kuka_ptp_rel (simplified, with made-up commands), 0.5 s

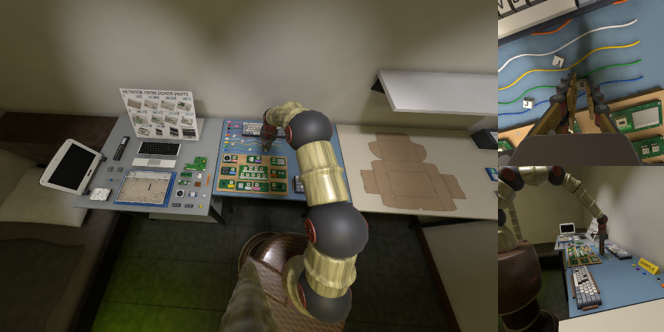R joints -35 39 34 65 0 43 26, 594 390 26, 0 0 -100, 15 -99 0, 14. Torso joints 249. Base. Camera 35 226 919, 40 20 -90, 46 -89 0

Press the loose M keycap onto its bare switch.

PTP_REL {A1 0.17, A2 -2.89, A3 -0.58, A4 1.58, A5 -0.03, A6 1.92, A7 -5.12}
GRIP(9.8)
